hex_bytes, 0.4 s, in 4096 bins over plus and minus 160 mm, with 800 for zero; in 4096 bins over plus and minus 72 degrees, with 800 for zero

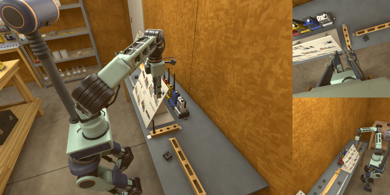R 17 471 645, 1 100 1, 28 0 -96, 26. Base. Camera 1590, -5 61 79, 100 9 0

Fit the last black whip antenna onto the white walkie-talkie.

5EC9BFC30800800532CF5800800800
